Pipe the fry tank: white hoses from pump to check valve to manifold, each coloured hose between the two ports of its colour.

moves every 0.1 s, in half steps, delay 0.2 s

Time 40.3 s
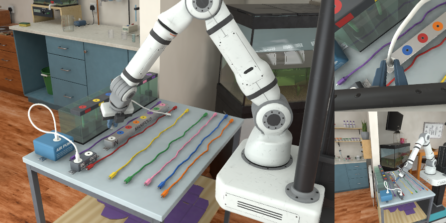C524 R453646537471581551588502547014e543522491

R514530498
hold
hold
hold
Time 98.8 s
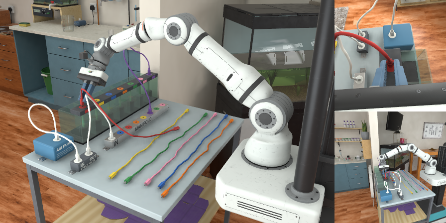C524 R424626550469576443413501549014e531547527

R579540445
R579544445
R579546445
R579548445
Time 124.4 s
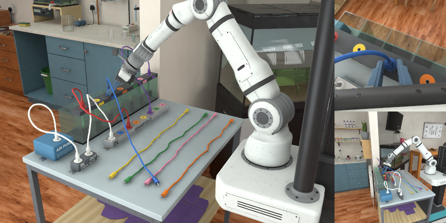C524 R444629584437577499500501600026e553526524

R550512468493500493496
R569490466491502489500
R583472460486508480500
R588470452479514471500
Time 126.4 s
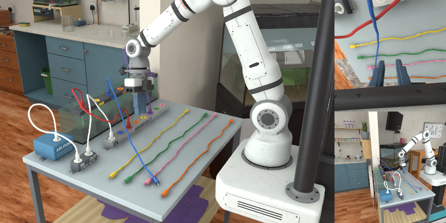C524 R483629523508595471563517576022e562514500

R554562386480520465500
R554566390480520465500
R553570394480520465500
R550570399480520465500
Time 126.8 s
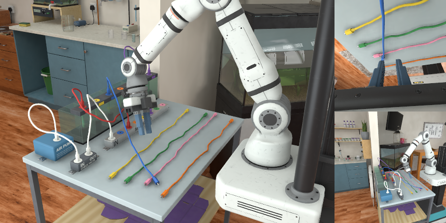C524 R489640502522588458576511564022e553518498

R547566411482520468500
R543558425483518472500
R537548444488512480500
R531538459493506487500
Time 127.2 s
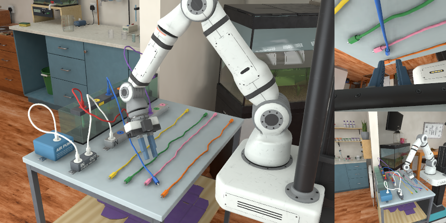C524 R494652486532577445585502553022e540525498

R525522473
R520510484498502496500
hold
hold
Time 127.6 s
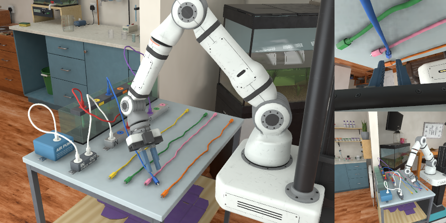C524 R496657481534574442587500550022e536528497

hold
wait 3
R520514482497500496500
R525524475
R526528471
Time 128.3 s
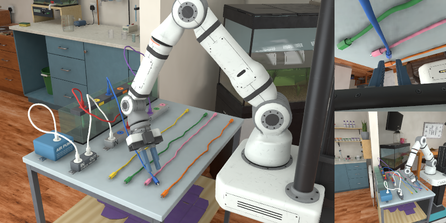C524 R496657482533574442587500550022e536529497

R525522473
R522516481498502498500
R520512488
R523508495
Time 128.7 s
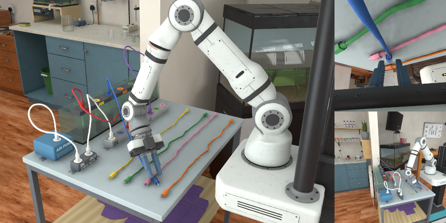C524 R498661478534574441587500550022e533531496

R527506497
R525508495
R519512492
R513512490
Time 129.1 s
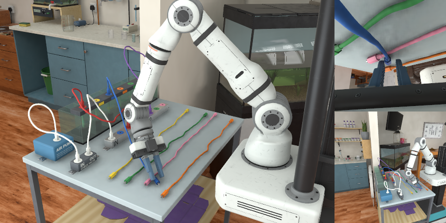C524 R500663479533573441587500549022e533531497

R513510490
R513506490
hold
hold
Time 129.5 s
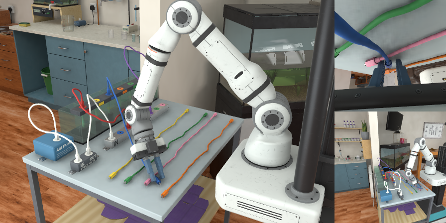C524 R500664479533573441587500549022e532532498

R513502490498500498479
hold
hold
hold
hold
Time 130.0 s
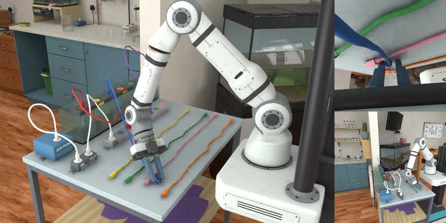C524 R499664479533573441587501549013e532532498

hold
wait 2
R517484496504496502500
R516466502507492511500
R516452514512488520500
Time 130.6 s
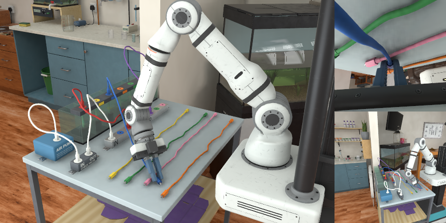C524 R499663479533574442587501550012e533531497

R519450526513484524500
R517450540515482526500
R520450549517482528500
R519456559519482528500
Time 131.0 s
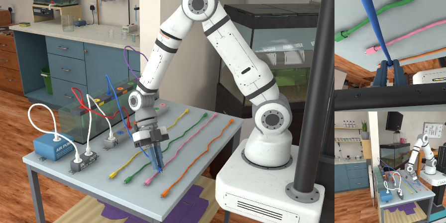C524 R500653486524584452580511559012e548520495

R518462565519482528500
R516474570517482528500
R515482572517482528500
R513494576519480528500
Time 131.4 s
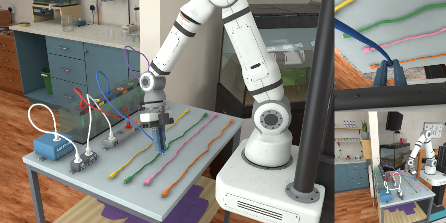C524 R501645501509593466568519570012e564512495

R509500576519480528500
R505506577519480528500
R501508579519482528500
R497506578519482528500
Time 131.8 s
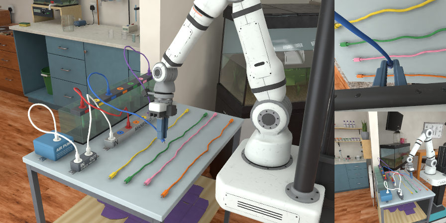C524 R501644517493597478553522582012e571510497

R491504575518480530500
R483504571518480530500
R476504566518480530500
R465504560518478530500
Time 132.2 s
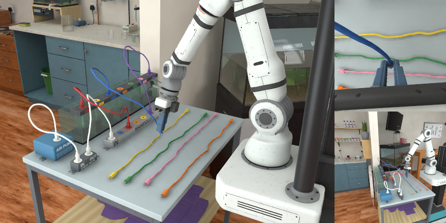C524 R498645534475596489538520590012e573510501

R453504553518474530500
R440506543520474531500
R429510534520476533500
R419514522520476533500
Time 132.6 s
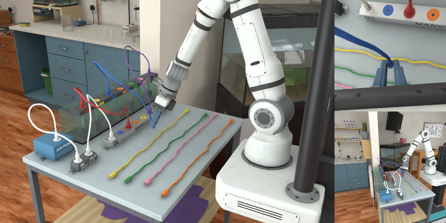C524 R489646546458591496520514597012e569512507

R414518512520474531500
R411520499519474526500
R416520492515478522500
R433518490512484516500
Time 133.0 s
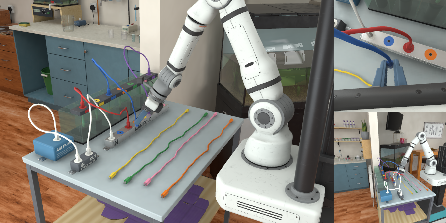C524 R471649551442581499505504600012e559518513

R455516489507490509500
R479510487
hold
R510508487504496502500
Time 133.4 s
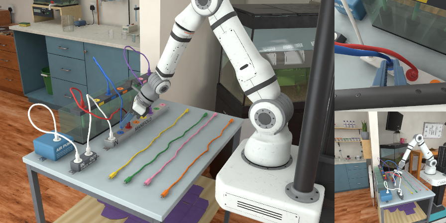C524 R459650551436577499499501600012e552522514

R512508487
hold
hold
hold
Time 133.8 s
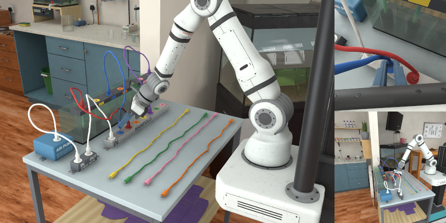C524 R459650551436577499499500600012e552522514

hold
hold
R514514488504496502500
R514518488503496504500
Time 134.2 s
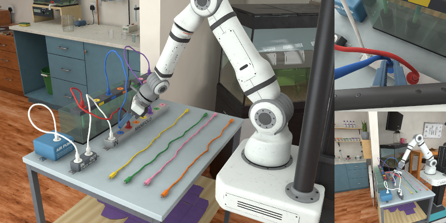C524 R459650551436577499499500600012e552522514

R514522488
R512522487
R512522487
R512520487
